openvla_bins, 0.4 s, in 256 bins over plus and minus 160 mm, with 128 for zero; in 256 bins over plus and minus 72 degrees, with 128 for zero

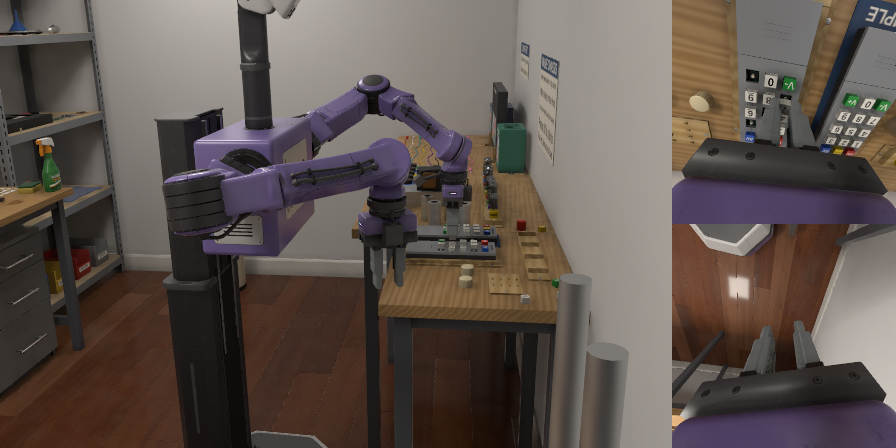R 93 99 1221, 3 96 29, 98 -8 17, 28. L 297 14 1739, 3 96 28, 19 -28 94, 15. Base. Camera 589, -3 -96 -29

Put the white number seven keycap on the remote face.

128 128 128 128 128 128 76 128 129 129 128 128 128 1 128 128 128
